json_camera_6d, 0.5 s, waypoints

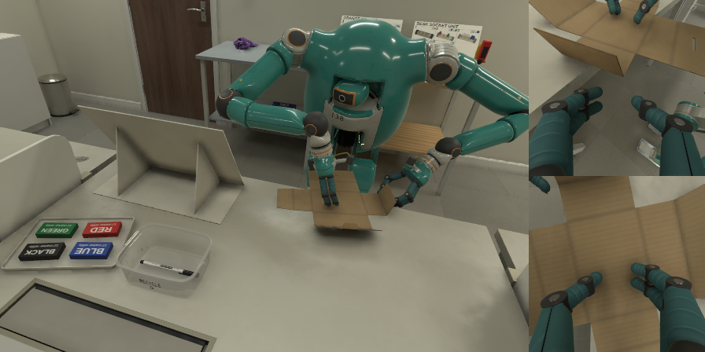R 206 62 954, 29 85 43, -22 50 -84, 40, tips 0 -29 146, 12 28 147, -12 27 147. L 398 65 1018, -75 64 14, -32 -54 78, 40, tips 0 29 146, 12 -28 147, -12 -28 146. Base. Camera 1345, 4 -83 -56
{"right": {"position": [0.206, 0.062, 0.954], "rotation": [0.932, -0.150, -0.330, -0.217, 0.498, -0.839], "gripper": 0.040, "thumb": [0.000, -0.029, 0.146], "index": [0.012, 0.028, 0.147], "middle": [-0.012, 0.027, 0.147]}, "left": {"position": [0.398, 0.065, 1.018], "rotation": [-0.576, -0.543, -0.611, -0.320, -0.538, 0.780], "gripper": 0.040, "thumb": [0.000, 0.029, 0.146], "index": [0.012, -0.028, 0.147], "middle": [-0.012, -0.028, 0.146]}, "base": [0.000, 0.000, 0.000]}

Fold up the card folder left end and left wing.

{"right": {"position": [0.207, 0.064, 0.955], "rotation": [0.931, -0.150, -0.332, -0.216, 0.505, -0.836], "gripper": 0.040, "thumb": [0.000, -0.029, 0.146], "index": [0.012, 0.028, 0.147], "middle": [-0.012, 0.029, 0.147]}, "left": {"position": [0.364, 0.060, 1.018], "rotation": [-0.567, -0.546, -0.617, -0.336, -0.531, 0.778], "gripper": 0.039, "thumb": [0.000, 0.030, 0.146], "index": [0.012, -0.028, 0.146], "middle": [-0.012, -0.028, 0.147]}, "base": [0.000, 0.000, 0.000]}
